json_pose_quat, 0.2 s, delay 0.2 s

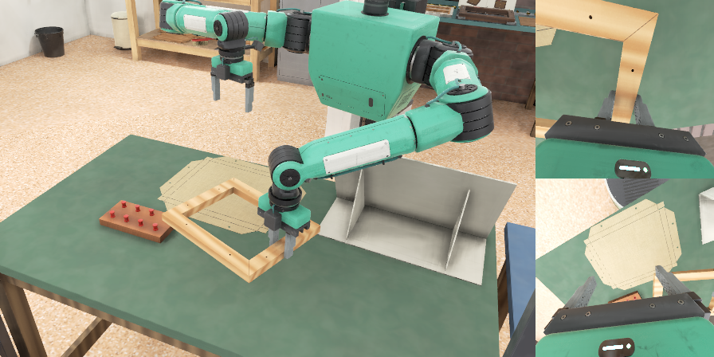R 459 -199 270, 0 0 -100, 0 100 0, 110. L 708 169 104, 1 0 -100, 9 100 0, 34. Base. Camera 1355 614 784, -67 -51 -54, -62 79 3
{"right": {"position": [0.459, -0.199, 0.270], "rotation": [0.001, 0.000, -1.000, 0.001], "gripper": 0.110}, "left": {"position": [0.708, 0.169, 0.104], "rotation": [0.006, 0.045, 0.999, -0.001], "gripper": 0.034}, "base": [0.000, 0.000, 0.000]}

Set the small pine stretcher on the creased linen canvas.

{"right": {"position": [0.459, -0.201, 0.270], "rotation": [0.001, 0.000, -1.000, 0.000]}, "left": {"position": [0.709, 0.167, 0.105], "rotation": [0.002, 0.045, 0.999, -0.005], "gripper": 0.000}, "base": [0.003, -0.072, 0.080]}
